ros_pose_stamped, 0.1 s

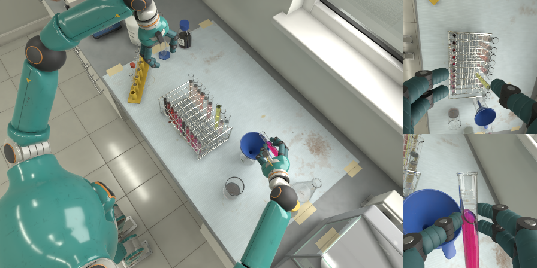R 714 -203 219, 58 67 -47, 77 -26 58, 14, tips 0 -16 145, 12 15 146, -12 15 146. L 554 190 409, 20 0 -98, 98 1 20, 50, tips 0 34 145, 12 -33 147, -12 -33 146. Camera 286 -325 1042, 29 32 -90, 80 -60 4
right_pose: {position: {x: 0.7144, y: -0.2026, z: 0.2192}, orientation: {x: -0.607, y: -0.605, z: -0.513, w: 0.036}}
right_gripper: {position: 0.0139}
right_thumb: {thumb_x: 0.0000, thumb_y: -0.0159, thumb_z: 0.1448}
right_index: {index_x: 0.0115, index_y: 0.0151, index_z: 0.1464}
right_middle: {middle_x: -0.0115, middle_y: 0.0151, middle_z: 0.1462}
left_pose: {position: {x: 0.5542, y: 0.1899, z: 0.4090}, orientation: {x: 0.702, y: 0.705, z: 0.070, w: 0.071}}
left_gripper: {position: 0.0499}
left_thumb: {thumb_x: 0.0000, thumb_y: 0.0339, thumb_z: 0.1454}
left_index: {index_x: 0.0115, index_y: -0.0327, index_z: 0.1468}
left_middle: {middle_x: -0.0115, middle_y: -0.0334, middle_z: 0.1462}

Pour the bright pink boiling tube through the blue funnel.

right_pose: {position: {x: 0.7234, y: -0.2183, z: 0.1940}, orientation: {x: -0.601, y: -0.629, z: -0.493, w: 0.011}}
right_gripper: {position: 0.0000}
right_thumb: {thumb_x: 0.0000, thumb_y: 0.0082, thumb_z: 0.1326}
right_index: {index_x: 0.0115, index_y: -0.0034, index_z: 0.1383}
right_middle: {middle_x: -0.0115, middle_y: -0.0034, middle_z: 0.1381}
left_pose: {position: {x: 0.5543, y: 0.1898, z: 0.4092}, orientation: {x: 0.702, y: 0.705, z: 0.070, w: 0.071}}
left_gripper: {position: 0.0501}
left_thumb: {thumb_x: 0.0000, thumb_y: 0.0342, thumb_z: 0.1460}
left_index: {index_x: 0.0115, index_y: -0.0335, index_z: 0.1468}
left_middle: {middle_x: -0.0115, middle_y: -0.0339, middle_z: 0.1462}
